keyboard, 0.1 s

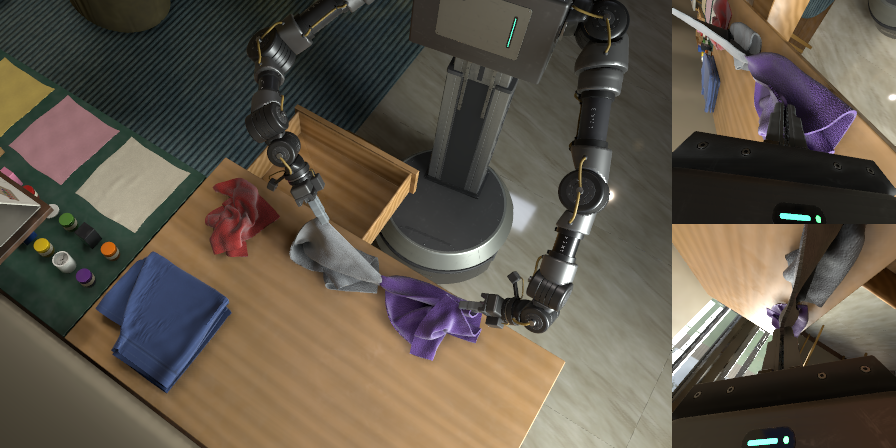R -71 1472 770, 44 70 -57, 10 59 80, 3. L 295 1603 575, -74 60 32, 61 79 -6, 4. Base. Camera 2482, -2 89 46, 100 3 0

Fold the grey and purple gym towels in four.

R> d3 f8 w1 x3 L> d2 f10 w6 k2 e1 l1 x4
